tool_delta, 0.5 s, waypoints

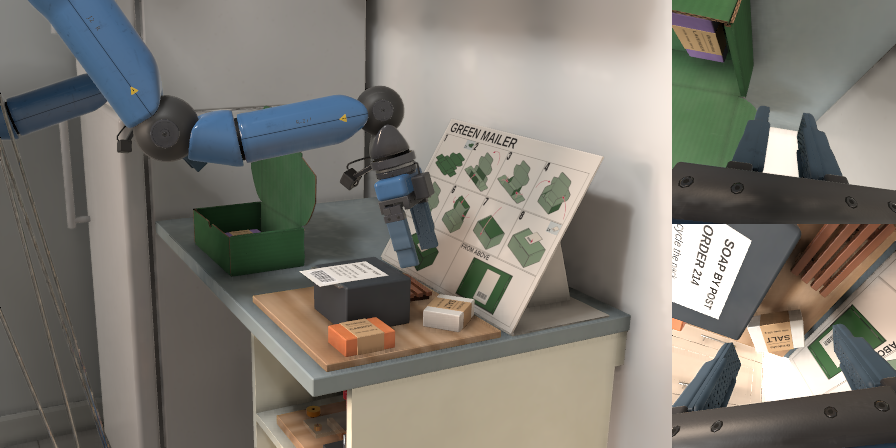R 129 393 1273, 28 95 -12, 38 0 92, 94. L -290 351 1751, 58 77 28, -43 0 90, 30. Base. Camera 1350, 0 27 96, 100 0 0

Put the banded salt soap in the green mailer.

R468493516500499501500 L501499500500500500500 B499500500
